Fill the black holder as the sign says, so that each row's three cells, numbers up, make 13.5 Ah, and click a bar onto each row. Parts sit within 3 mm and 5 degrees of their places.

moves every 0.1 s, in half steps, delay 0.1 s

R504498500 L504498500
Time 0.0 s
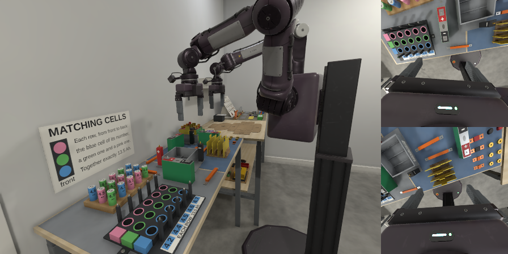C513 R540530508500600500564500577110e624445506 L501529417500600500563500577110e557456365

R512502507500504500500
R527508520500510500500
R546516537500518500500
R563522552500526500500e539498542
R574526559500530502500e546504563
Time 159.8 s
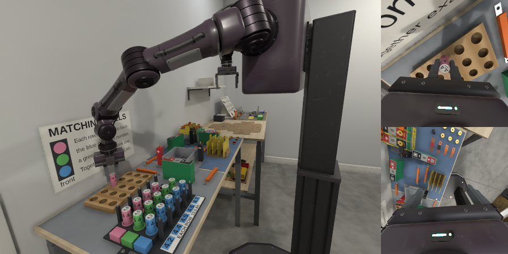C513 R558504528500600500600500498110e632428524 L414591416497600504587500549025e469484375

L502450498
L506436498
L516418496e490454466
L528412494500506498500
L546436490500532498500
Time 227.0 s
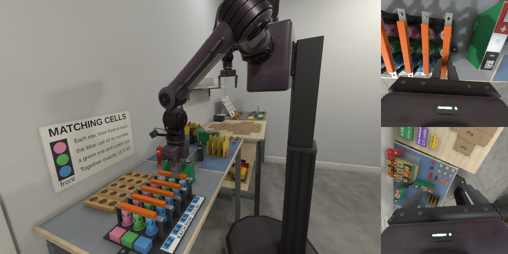C513 R571504582500600500600500504110e645428584 L484580396494599508541495591014e534462357

L504510500
hold
hold
hold
L502500500500500498512
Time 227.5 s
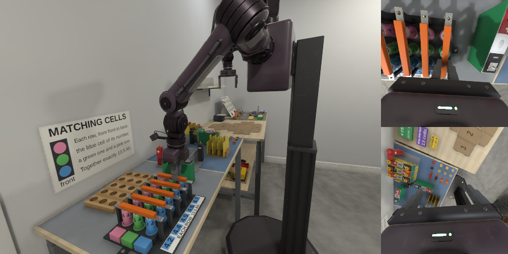C513 R571504582500600500600500504110e645428584 L484582396493599508541496591014e533462357

L502498500
hold
hold
L494500506498500500500
L483500509496500502500
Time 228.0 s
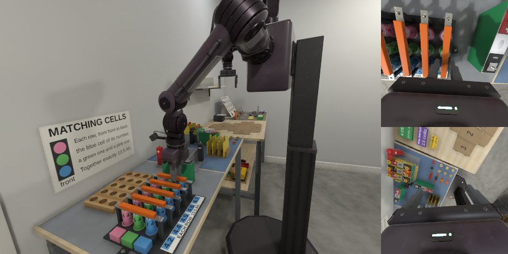C513 R571504582500600500600500504110e645428584 L484582397494600508541495591026e533462357

L479500511494500504500
L483500509494500504500
L492500506
hold
hold
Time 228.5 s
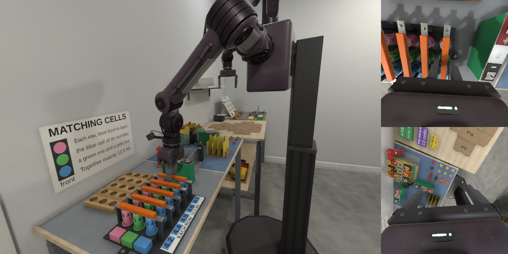C513 R571504582501600500600499504110e645428584 L479583399492600504541500591026e528464360

L504498500500500500474
hold
hold
hold
hold
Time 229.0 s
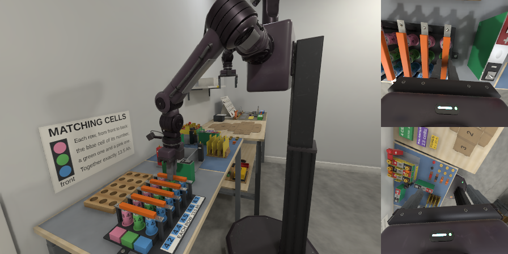C513 R571504582500600500600500504110e645428584 L479582399492600504541500591014e528464360

hold
L502500500
L502506500
L502514500
L502522500
L502528500
L502528500
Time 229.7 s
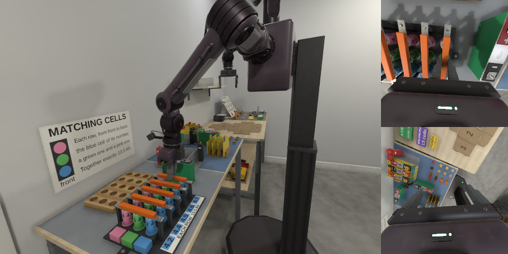C513 R572504583500600500600500504110e644428584 L479583399491600503541500591014e527464360

hold
hold
L502520500
L502512500
L502502500
